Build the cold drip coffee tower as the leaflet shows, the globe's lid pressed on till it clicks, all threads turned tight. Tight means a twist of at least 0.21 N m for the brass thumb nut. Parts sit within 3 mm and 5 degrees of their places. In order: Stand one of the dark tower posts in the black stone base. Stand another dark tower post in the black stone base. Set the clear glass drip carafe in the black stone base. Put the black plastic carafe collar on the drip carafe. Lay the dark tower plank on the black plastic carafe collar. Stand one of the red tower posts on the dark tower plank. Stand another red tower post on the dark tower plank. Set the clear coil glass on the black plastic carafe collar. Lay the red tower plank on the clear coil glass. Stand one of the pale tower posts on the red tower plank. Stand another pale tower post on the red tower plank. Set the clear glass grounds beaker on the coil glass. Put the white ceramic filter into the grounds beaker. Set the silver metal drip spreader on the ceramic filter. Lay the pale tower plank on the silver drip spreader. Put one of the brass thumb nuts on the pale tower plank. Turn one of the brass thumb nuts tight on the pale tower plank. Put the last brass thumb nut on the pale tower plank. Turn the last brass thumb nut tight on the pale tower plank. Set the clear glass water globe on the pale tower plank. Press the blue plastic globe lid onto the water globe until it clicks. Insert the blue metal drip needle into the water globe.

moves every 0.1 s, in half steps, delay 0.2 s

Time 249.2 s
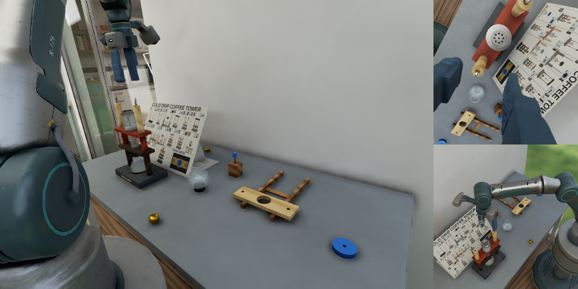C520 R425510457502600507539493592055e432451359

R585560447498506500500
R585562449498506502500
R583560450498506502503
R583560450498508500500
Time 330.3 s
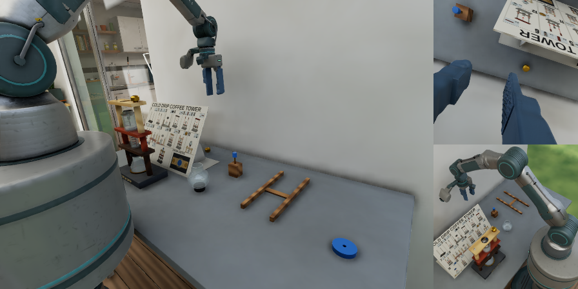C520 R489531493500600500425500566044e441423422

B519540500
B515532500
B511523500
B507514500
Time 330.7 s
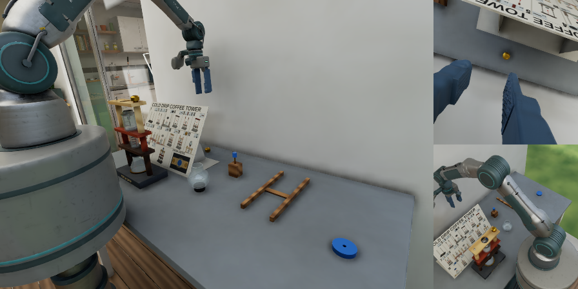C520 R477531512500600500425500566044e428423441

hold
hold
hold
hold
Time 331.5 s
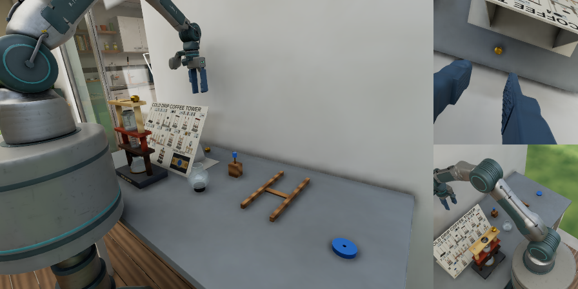C520 R473531518500600500425500566044e425423447

R518588509
R516600507
R512600505
R506596502
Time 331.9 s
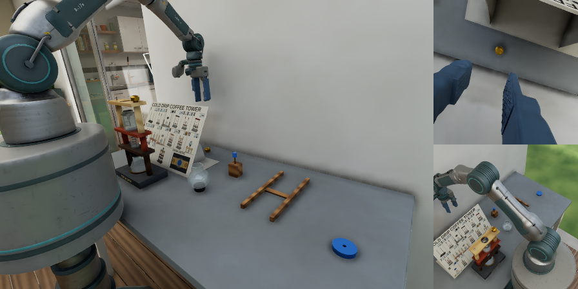C520 R476544519500600500425500566044e429431452

R502592502
R500590500
R498588498
R496584496
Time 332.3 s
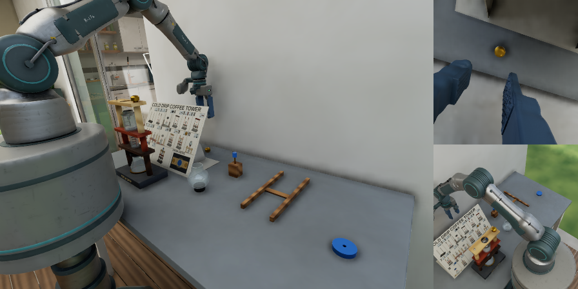C520 R478565520500600500425500566044e434443458

R494578494
R494570494
R492562492
R492552492
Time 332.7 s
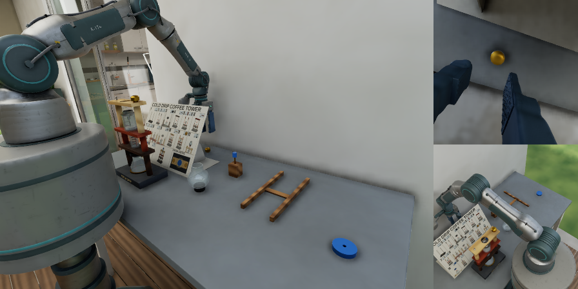C520 R478583520500600500425500566044e437454462

R494542492
R496522496
R498506496
hold
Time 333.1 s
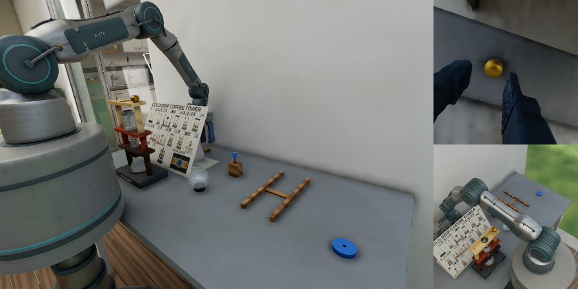C520 R477595519500600500425500566044e438461465

hold
R502512496
R504528494
R504538494
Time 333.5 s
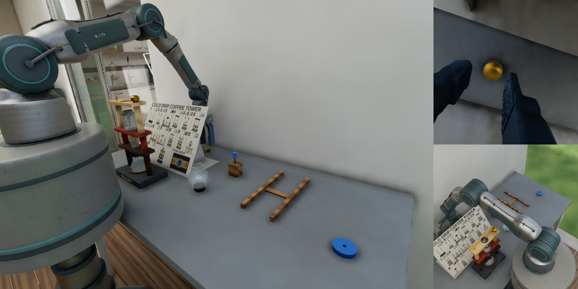C520 R476596519500600500425500566044e438461465

R502538496
R500530496
R500522496
R500508498
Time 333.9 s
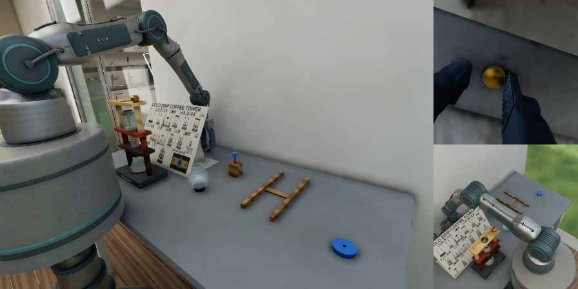C520 R477603518500600500425500566044e440467466

hold
hold
R498498498500500500476
hold
hold
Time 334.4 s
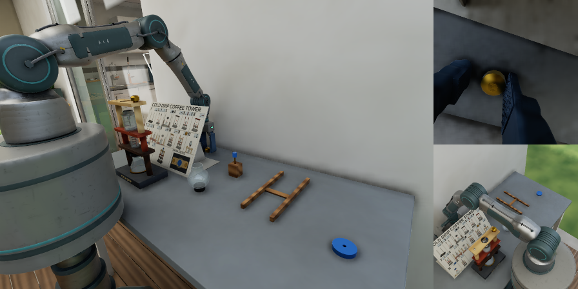C520 R477606518500600500425500566044e440470466

R500496498
hold
hold
hold
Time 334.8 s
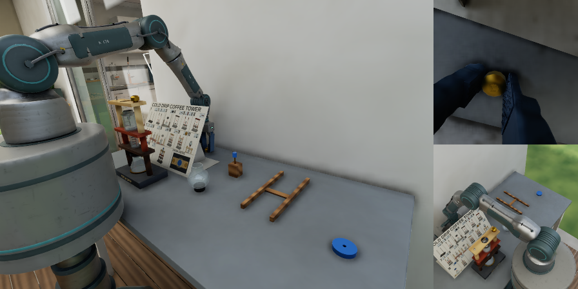C520 R477606517500600500425500566028e440470466

R498496500500500500490
R498494500
R498486498
R500472498
R500458498
R498450498
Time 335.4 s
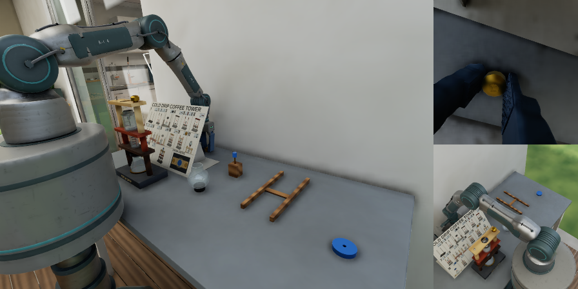C520 R477605518500600500425500566028e440469466

R498454498
R498464498
hold
R500492500
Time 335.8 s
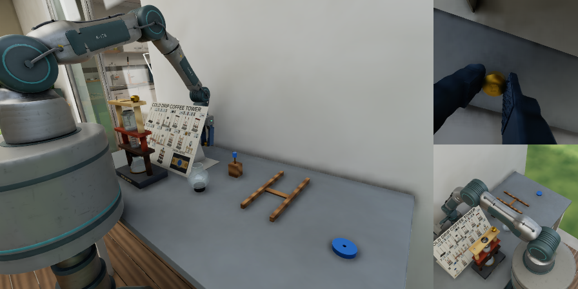C520 R477597517500600500425500566028e439462464

hold
hold
R500476502
R504454504
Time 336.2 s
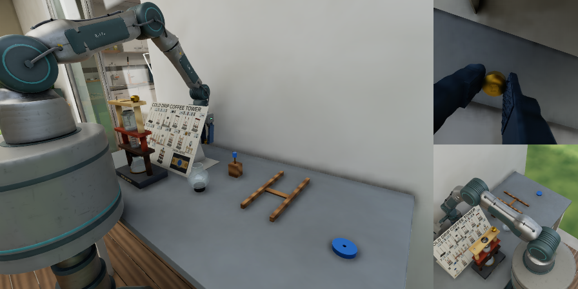C520 R478595518500600500425500566028e439461464

R506432508
R506422506
R504410506
R502402502
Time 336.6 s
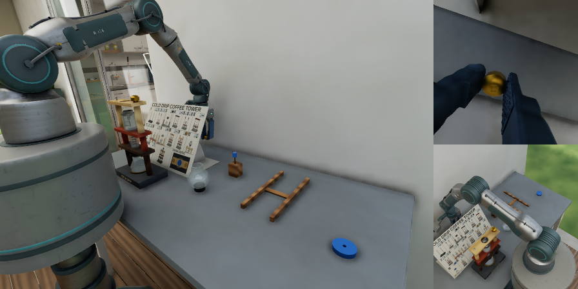C520 R478588519500600500425500566028e438456462

R500396500
R498392496
R494388492
R489386489500498500500
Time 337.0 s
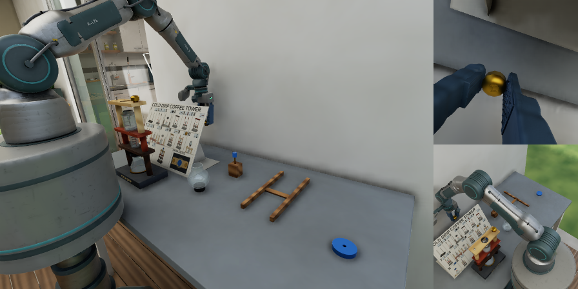C520 R479568519500600500425500566028e435444458

R483386481500494500500
R473390475498486500500
R458404468498468500500
R446424463498448500500
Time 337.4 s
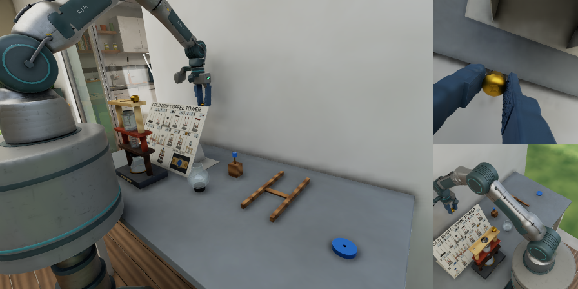C520 R477545517500600501423500564028e429430451

R440448459498432502500
R438468461498426502500
R438480461498424502500
R436482461498422500500
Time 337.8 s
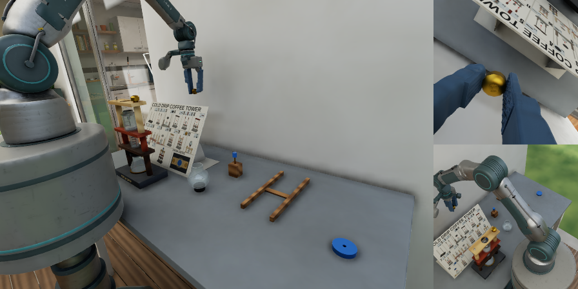C520 R468529510501600501407500536028e421417441

R436482461500422500500
R438482461500424502500
R438482461498424502500
R438482463498424500500
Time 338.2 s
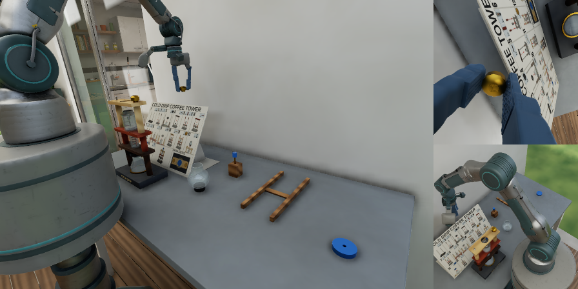C520 R455526503501600501402501481028e412408434

R438482463498422500500
R438482461498422500500
R440482461500424502500
R438482461500424502500
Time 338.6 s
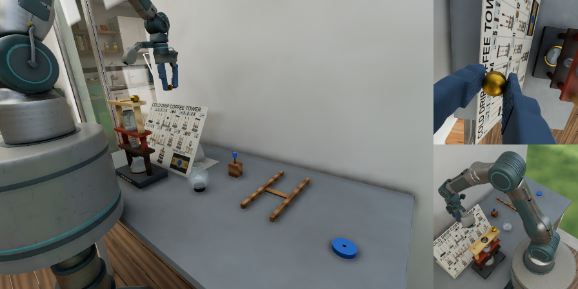C520 R442523495500600501427501432028e405402426

R440482461500424500500
R438482461498424500500
R438482461498424500500
R438482463500422500500
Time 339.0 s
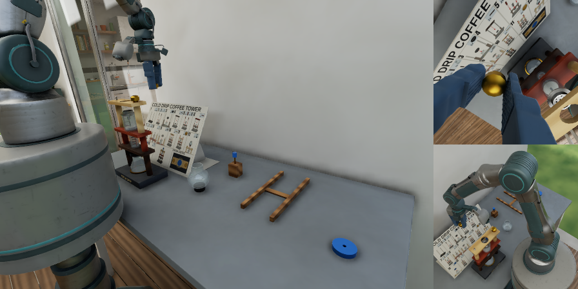C520 R430519488500600501474501404028e397397418

R440482461500422500500
R440482461500424500500
R440484461500424500500
R440490463500424502500
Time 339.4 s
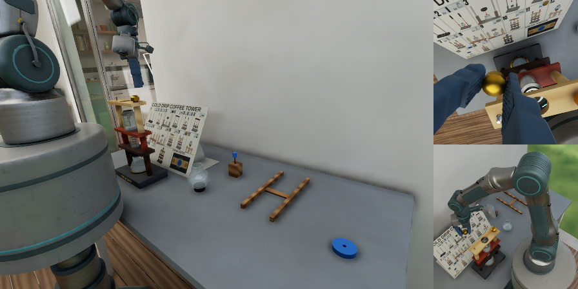C520 R417516480500600501529501404028e391394408

R442498465500428502500
R448508467500436500500
R465520476500454500500
R479524485500474500500
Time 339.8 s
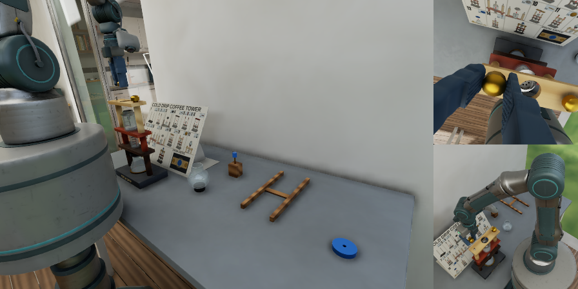C520 R404515473499600501574501433028e386392399

R492518494500490502500
hold
hold
hold
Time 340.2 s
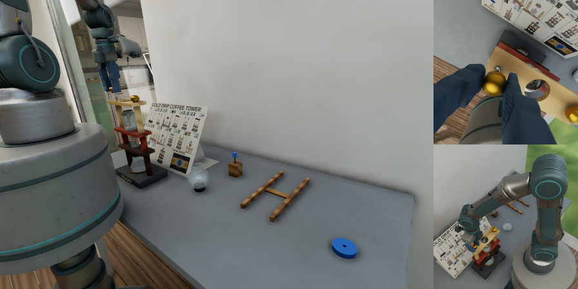C520 R399519470499600501588501452028e385392399

hold
hold
R502500502
R504504504
R504506506
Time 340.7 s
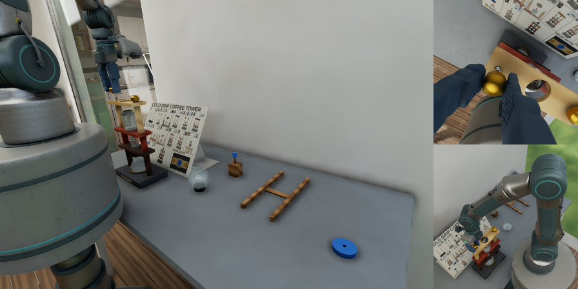C520 R399519470499600501588501452028e385392399

R502506502
R500506498
R500508496
R500508498
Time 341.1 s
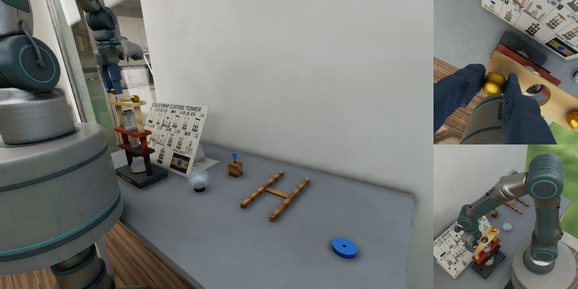C520 R400521471499600501588501452028e386392401

R500508498
R498508498
R500508498
R500508498
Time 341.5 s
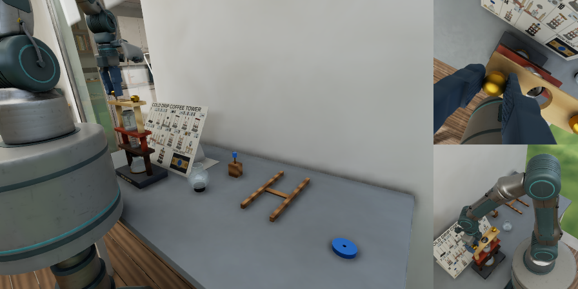C520 R400523471499600501587502452028e386392403

R500508498
R500506498
R500498498
hold
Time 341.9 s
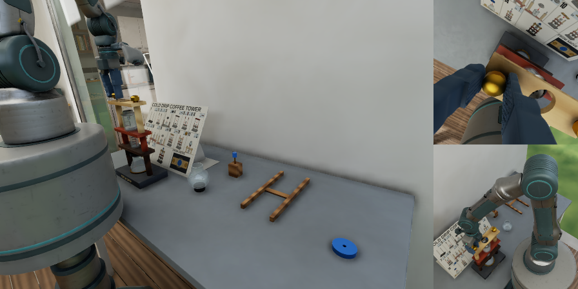C520 R400525471499600501587502452028e387393404

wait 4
R498498494500526500500
R496498492500556500500
R493498490500584500500
R489498491500600502500
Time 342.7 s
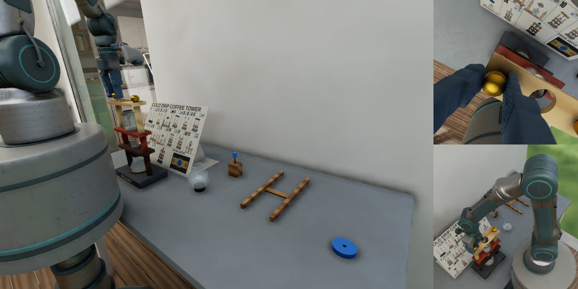C520 R400525471499600501584502446028e387393404

R487498491500608502500
R488498495498610502500
R486498497498610504500
R486498501500612504500
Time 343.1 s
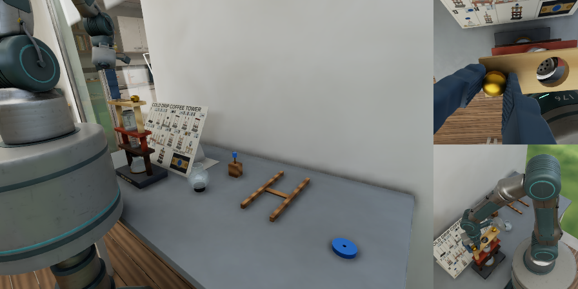C520 R398525469500600502532502405028e386392403

R486498503500612504500
R488498507500612502500
R490496509500610502500
R493496510500610504500
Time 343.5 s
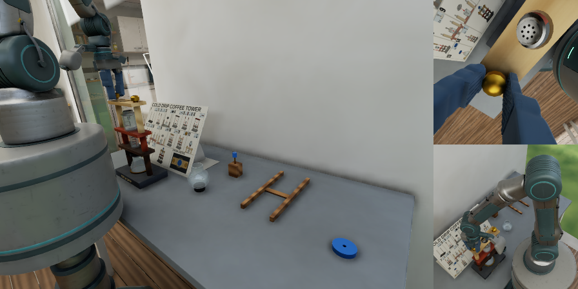C520 R395525469500600501455501411028e385393403

R495496512502612504500
R497496512502612502500
R501496512500612502500
R503496514500610504500
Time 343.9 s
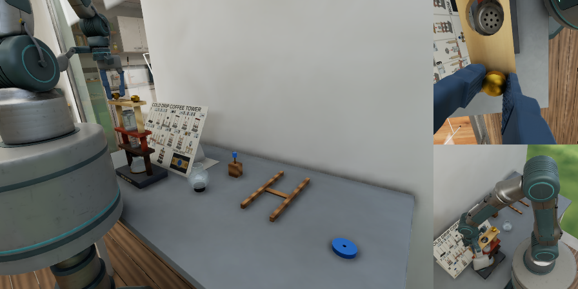C520 R393525471500600501405500470028e385393404

R507496512502610504500
R509496512502612502500
R511496509502612502500
R514496507502612502500
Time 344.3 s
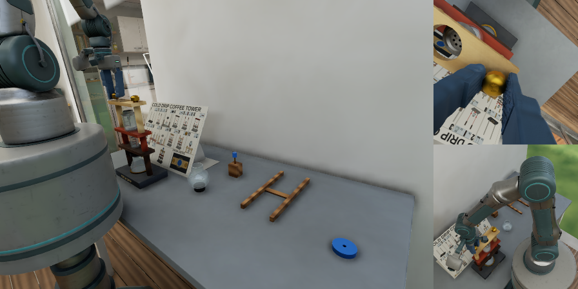C520 R393525474499600500412499547028e385393407

R514496503502610502500
R516496501502610500500
R516496499502612500500
R516498495502612500500
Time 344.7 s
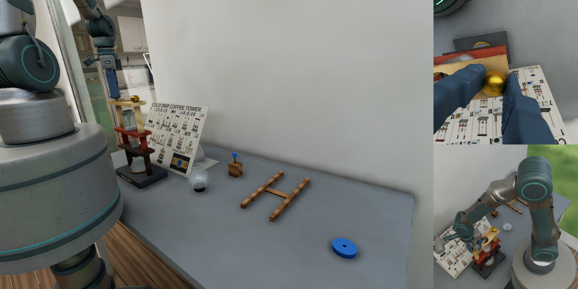C520 R395525476499600500473500596028e386394409

R516498493502610500500
R513498489500610498500
R511498487500612498500
R509498485500608500500
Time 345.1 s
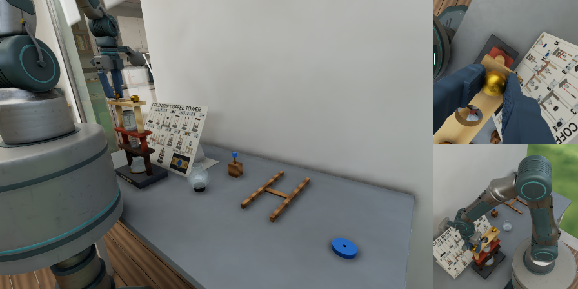C520 R398525476498600501550500586028e387394408

R505498486500592500500
R503498488498572500500
R502498492498542500500
hold
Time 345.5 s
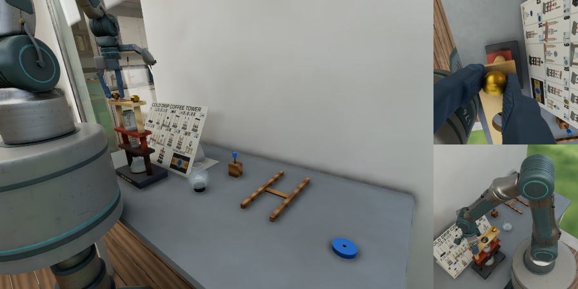C520 R400525474498600502596501529028e387393406

hold
hold
R500498496500500498510
hold
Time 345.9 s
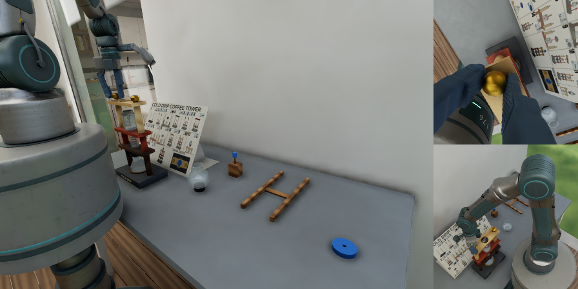C520 R400525473499600501599501510028e387393406

hold
hold
R500498500500484500500
R502498504500458500500
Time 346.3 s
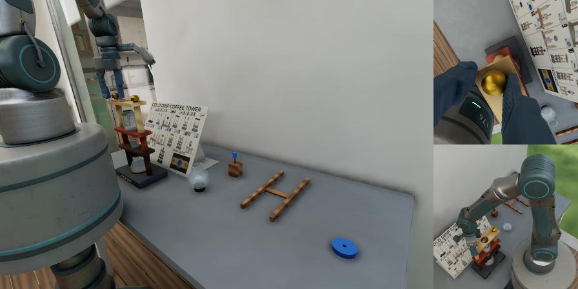C520 R400525473499600501599501510038e387393406

R503498510500428500500
R499496512502402500500
R491496513502386500500
R486498509502382498500
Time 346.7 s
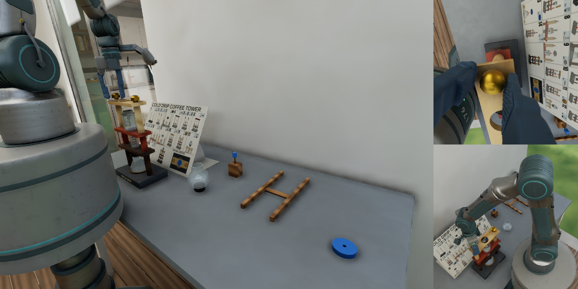C520 R401525475499600501589501545038e387394408

R484498507502382498500
R484498505500382500500
R482498501500380500500
R482498495500380500500
